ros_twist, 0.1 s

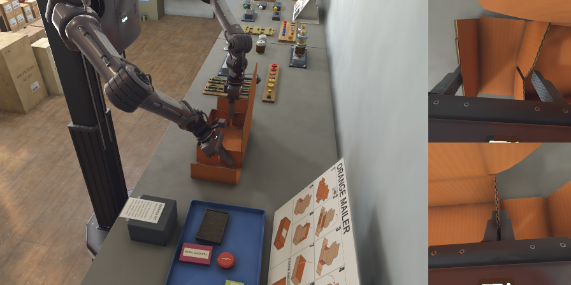R 514 -127 33, 66 1 -75, 2 -100 0, 3. L 474 170 63, 0 -5 -100, 0 -100 5, 110. Base. Camera 657 -1054 851, -17 77 -62, 98 22 1

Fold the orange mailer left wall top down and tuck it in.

right_twist: {linear: {x: 0.000, y: 0.000, z: 0.000}, angular: {x: 0.00, y: 0.00, z: 0.00}}
right_gripper: {position: 0.004}
left_twist: {linear: {x: -0.004, y: -0.004, z: -0.022}, angular: {x: 0.00, y: 0.00, z: 0.00}}
left_gripper: {position: 0.110}
cmd_vel: {linear: {x: 0.000, y: 0.000}, angular: {z: 0.00}}
